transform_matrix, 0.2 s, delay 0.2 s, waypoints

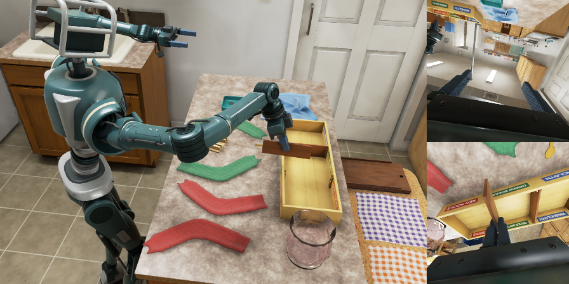R 526 -491 138, 30 -27 -92, 67 74 0, 4. L 536 190 250, 69 -72 -1, 72 69 1, 110. Base. Camera -170 -1175 900, 41 67 -62, 86 -51 1
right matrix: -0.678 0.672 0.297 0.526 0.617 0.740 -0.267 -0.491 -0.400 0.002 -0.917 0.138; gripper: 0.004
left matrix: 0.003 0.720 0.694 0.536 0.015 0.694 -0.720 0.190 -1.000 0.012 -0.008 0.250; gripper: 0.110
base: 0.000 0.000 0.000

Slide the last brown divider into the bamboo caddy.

right matrix: -0.713 0.625 0.317 0.565 0.569 0.781 -0.259 -0.564 -0.409 -0.004 -0.912 0.132; gripper: 0.000
left matrix: 0.003 0.720 0.694 0.536 0.015 0.694 -0.720 0.190 -1.000 0.012 -0.008 0.249
